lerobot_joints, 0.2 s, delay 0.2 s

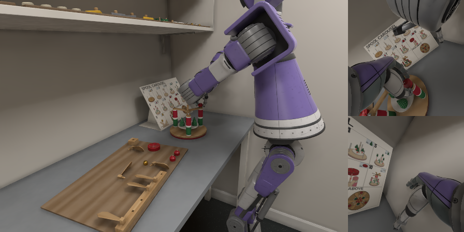R joints -63 132 30 108 25 -79 140, 490 -400 172, 27 -32 -91, 59 -69 42, 96, tips 15 -12 123, 21 106 124, 4 106 125, -13 107 122. L joints 65 -3 -83 97 15 -97 83, 383 -166 160, 2 -3 -100, -100 8 -2, 28, tips 15 -25 124, 23 -68 125, 6 -69 125, -10 -40 66. Torso joints 521. Base. Camera -135 899 501, 53 -78 -33, -84 -54 -4
{"right_j1.pos": -63.5, "right_j2.pos": 132.1, "right_j3.pos": 30.1, "right_j4.pos": 107.8, "right_j5.pos": 25.1, "right_j6.pos": -79.0, "right_j7.pos": 140.5, "right_grip.pos": 100, "right_thumb_x.pos": 14.9, "right_thumb_y.pos": -12.1, "right_thumb_z.pos": 123.0, "right_index_x.pos": 21.1, "right_index_y.pos": 105.7, "right_index_z.pos": 124.2, "right_middle_x.pos": 4.0, "right_middle_y.pos": 106.3, "right_middle_z.pos": 125.3, "right_ring_x.pos": -12.5, "right_ring_y.pos": 106.7, "right_ring_z.pos": 121.6, "left_j1.pos": 65.2, "left_j2.pos": -2.5, "left_j3.pos": -83.2, "left_j4.pos": 97.3, "left_j5.pos": 15.3, "left_j6.pos": -97.1, "left_j7.pos": 83.3, "left_grip.pos": 29, "left_thumb_x.pos": 15.0, "left_thumb_y.pos": -25.3, "left_thumb_z.pos": 124.2, "left_index_x.pos": 23.4, "left_index_y.pos": -68.5, "left_index_z.pos": 125.0, "left_middle_x.pos": 6.5, "left_middle_y.pos": -68.7, "left_middle_z.pos": 125.2, "left_ring_x.pos": -10.2, "left_ring_y.pos": -40.3, "left_ring_z.pos": 65.9, "t1.pos": 520.8, "forward.pos": 0.0, "left.pos": 0.0, "turn_left.pos": 0.0}

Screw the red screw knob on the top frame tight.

{"right_j1.pos": -63.3, "right_j2.pos": 132.1, "right_j3.pos": 30.1, "right_j4.pos": 107.9, "right_j5.pos": 25.1, "right_j6.pos": -79.1, "right_j7.pos": 140.4, "right_grip.pos": 100, "right_thumb_x.pos": 14.9, "right_thumb_y.pos": -12.0, "right_thumb_z.pos": 123.1, "right_index_x.pos": 21.1, "right_index_y.pos": 105.6, "right_index_z.pos": 124.2, "right_middle_x.pos": 3.9, "right_middle_y.pos": 106.3, "right_middle_z.pos": 125.3, "right_ring_x.pos": -12.6, "right_ring_y.pos": 106.7, "right_ring_z.pos": 121.6, "left_j1.pos": 68.5, "left_j2.pos": 1.2, "left_j3.pos": -85.6, "left_j4.pos": 99.9, "left_j5.pos": 19.8, "left_j6.pos": -89.2, "left_j7.pos": 77.2, "left_grip.pos": 7, "left_thumb_x.pos": 16.5, "left_thumb_y.pos": -43.1, "left_thumb_z.pos": 119.5, "left_index_x.pos": 23.0, "left_index_y.pos": -60.4, "left_index_z.pos": 123.7, "left_middle_x.pos": 6.0, "left_middle_y.pos": -59.6, "left_middle_z.pos": 122.5, "left_ring_x.pos": -10.2, "left_ring_y.pos": -40.3, "left_ring_z.pos": 63.9, "t1.pos": 520.4, "forward.pos": -0.1, "left.pos": 0.1, "turn_left.pos": 0.0}
